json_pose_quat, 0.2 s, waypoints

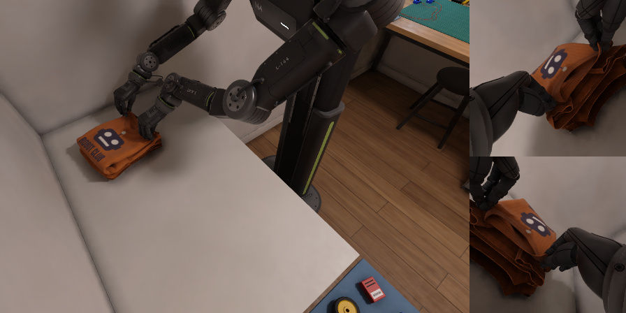R 536 -275 75, 34 14 -93, 86 37 37, 0, tips 9 32 106, 14 44 106, 1 42 107, -10 38 102, -23 40 92. L 496 -139 74, 22 1 -98, -97 -4 -22, 0, tips 9 -36 104, 17 -35 103, 2 -46 107, -11 -38 102, -23 -40 92. Base. Camera 529 539 738, -29 -54 -79, -88 48 -1
{"right": {"position": [0.536, -0.275, 0.075], "rotation": [0.103, 0.541, 0.820, 0.155], "gripper": 0.000, "thumb": [0.009, 0.032, 0.106], "index": [0.014, 0.044, 0.106], "middle": [0.001, 0.042, 0.107], "ring": [-0.010, 0.038, 0.102], "little": [-0.023, 0.040, 0.092]}, "left": {"position": [0.496, -0.139, 0.074], "rotation": [0.081, -0.719, 0.687, -0.076], "gripper": 0.000, "thumb": [0.009, -0.036, 0.104], "index": [0.017, -0.035, 0.103], "middle": [0.002, -0.046, 0.107], "ring": [-0.011, -0.038, 0.102], "little": [-0.023, -0.040, 0.092]}, "base": [0.000, 0.000, 0.000]}

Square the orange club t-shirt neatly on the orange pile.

{"right": {"position": [0.526, -0.276, 0.077], "rotation": [0.115, 0.539, 0.817, 0.171], "thumb": [0.015, 0.056, 0.098], "index": [0.016, 0.031, 0.101], "middle": [0.003, 0.034, 0.103], "little": [-0.024, 0.041, 0.092]}, "left": {"position": [0.486, -0.140, 0.078], "rotation": [0.091, -0.717, 0.685, -0.088], "thumb": [0.015, -0.052, 0.096], "index": [0.016, -0.029, 0.100], "middle": [0.003, -0.038, 0.103], "ring": [-0.011, -0.039, 0.102]}, "base": [0.000, 0.001, 0.000]}
